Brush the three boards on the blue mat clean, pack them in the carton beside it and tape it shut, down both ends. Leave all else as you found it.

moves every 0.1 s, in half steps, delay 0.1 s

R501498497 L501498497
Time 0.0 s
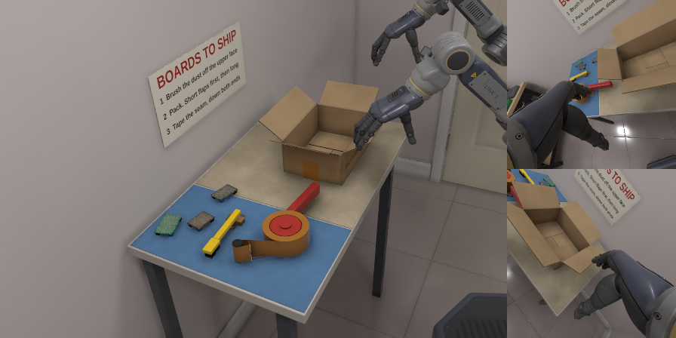C534 R590636576500600500401500512096t515488623i521606624m504606625r487607622l472604602e671637588 L561643482500600500599500488096t515512623i521394624m504394625r487393622l472396602e642644481

R501492497 L501494497
R501480497e500482500 L501482497e500482500
R503470497e501470497 L503470497e502470499
R503468497e503470497 L503468497e502468499
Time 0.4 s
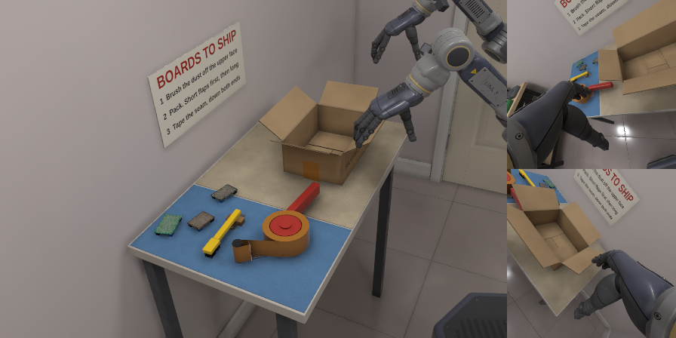C534 R590633576500600500401500512096t515488623i521606624m504606625r487607622l472604602e670635589 L561640482500600500599500488096t515512623i521394624m504394625r487393622l472396602e642643481

R503480497e501482497 L503480497e500480500
R502492499
hold
hold
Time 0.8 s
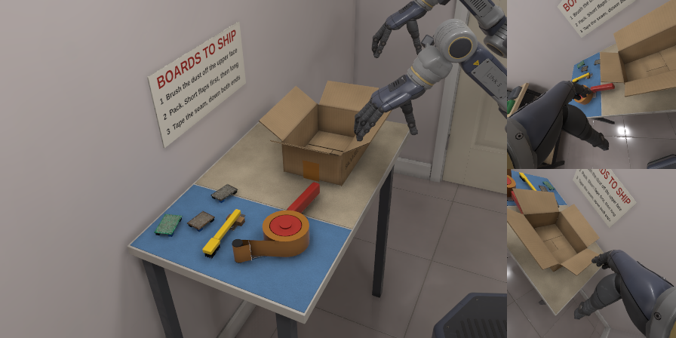C534 R590630576500600500401500512096t515488623i521606624m504606625r487607622l472604602e671630588 L561637482500600500599500488096t515512623i521394624m504394625r487393622l472396602e642638481

hold
hold
R500500496500494500500 L499502481t500492501i500508501m500508500r500508500l500506503
R499506496500488500500 L493506460t500489501i500512501m500512500r500512500l500509505
R497512497500480500500 L487514432500498500500t500488501i500513501m500512500r500512500
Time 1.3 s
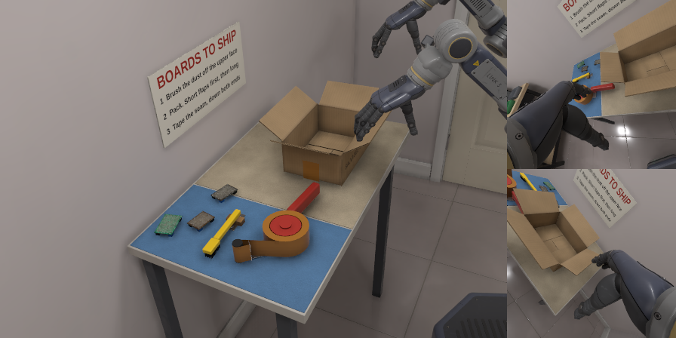C534 R590630576500600500401500510096t515488623i521606624m504606625r487607622l472604602e671631588 L561637481500600500599500488096t515511623i521396625m504395625r488395622l472397603e642638480

R497516497501472502500 L485520409t500488500i500511500m500512500r500512500l501506503
R495518498501466502500 L483522397500498500500t500488500i500512500m500512500r500512500l501508503e465512485
R495518498500464500500 L482522394t500487500i500511500m500512500r500512500l501510502e459506488
R495520498500466500500 L482522394500498500500t500487500i500511500m500512500r500512500l500510501
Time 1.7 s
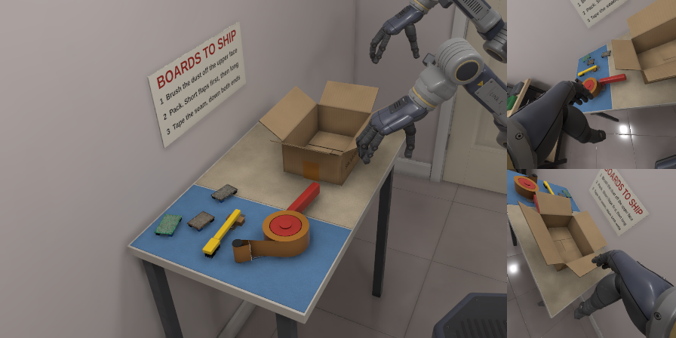C534 R589633576500600500400500490096t515488623i521606624m504606625r487607622l472604602e670634587 L558641463500600500599500490068t515495624i521413626m504411625r488411622l472407608e635641478

R495520498500466500500 L482522394t500489500i500511500m500512500r500512500l500512500
R494518496502466499500 L482522396500498500500t500491500i500505500m500505500r500505500l500511500
R496518495502468499500 L482522394501496502500t500498500i500505500m500505500r500505500l500506500e441500473
R497512497501476502500 L483522393t500498500l500503500e438498470
